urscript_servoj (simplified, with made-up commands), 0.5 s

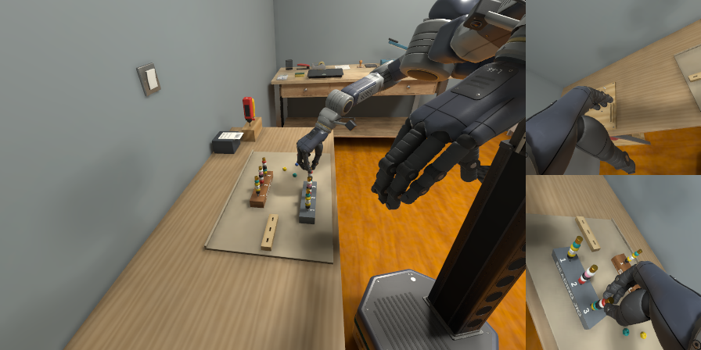R joints 89 62 -110 113 44 -49 22, 424 -276 921, 0 0 -100, 97 23 0, 3, tips 14 36 124, 25 54 126, 6 55 125, -10 40 61, -21 40 56. L joints -49 96 61 116 -74 -98 -63, 443 229 1207, 0 0 -100, -100 0 0, 96, tips 15 12 123, 21 -106 124, 4 -106 125, -13 -107 122, -28 -104 102. Torso joints 662. Base. Camera 669 457 1402, -9 -83 -55, -98 15 -8
right: servoj([1.5609, 1.0862, -1.9203, 1.9650, 0.7604, -0.8584, 0.3864])
right: rq_move(246)
right: set_thumb([0.014, 0.036, 0.124])
right: set_index([0.025, 0.054, 0.126])
right: set_middle([0.006, 0.055, 0.125])
right: set_ring([-0.010, 0.040, 0.061])
right: set_little([-0.021, 0.040, 0.056])
left: servoj([-0.8538, 1.6802, 1.0634, 2.0313, -1.2952, -1.7161, -1.1040])
left: rq_move(0)
left: set_thumb([0.015, 0.012, 0.123])
left: set_index([0.021, -0.106, 0.124])
left: set_middle([0.004, -0.106, 0.125])
left: set_ring([-0.013, -0.107, 0.122])
left: set_little([-0.028, -0.104, 0.102])
set_torso([0.662])
set_base([0.000, 0.000, 0.0000])

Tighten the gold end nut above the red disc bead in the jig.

right: servoj([1.4255, 0.6666, -1.8116, 2.0253, 0.0665, -1.5231, 1.1368])
right: rq_move(255)
right: set_thumb([0.018, 0.050, 0.119])
right: set_index([0.023, 0.047, 0.123])
right: set_middle([0.006, 0.048, 0.122])
right: set_ring([-0.010, 0.042, 0.057])
right: set_little([-0.021, 0.041, 0.052])
left: servoj([-0.8538, 1.6803, 1.0631, 2.0298, -1.2954, -1.7159, -1.1027])
set_base([0.000, 0.000, 0.0001])
